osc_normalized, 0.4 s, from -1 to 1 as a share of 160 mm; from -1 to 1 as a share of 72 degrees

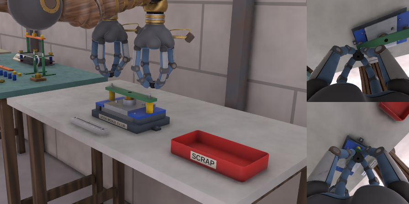R 586 -213 153, 0 0 -100, -96 27 0, 30, tips 0 -25 178, 26 0 179, 0 25 178, -24 0 178. L 582 7 154, 0 0 -100, 43 -90 0, 29, tips 0 25 179, 23 0 179, -1 -23 178, -25 1 178. Camera -178 -999 392, 67 69 -27, 72 -69 2

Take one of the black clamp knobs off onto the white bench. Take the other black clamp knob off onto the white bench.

[0.328, -0.372, -0.057, -0.001, -0.002, -0.371, 0.85, 0.000, 0.033, -0.016, -0.043, 0.006, -0.028, 0.000, -0.047, -0.034, 0.052, -0.001, -0.031, 0.182, 0.493, -0.055, -0.002, -0.001, -0.183, 0.86, 0.000, 0.000, 0.000, 0.000, 0.000, 0.000, 0.000, 0.000, 0.000, 0.000, 0.000, 0.000]
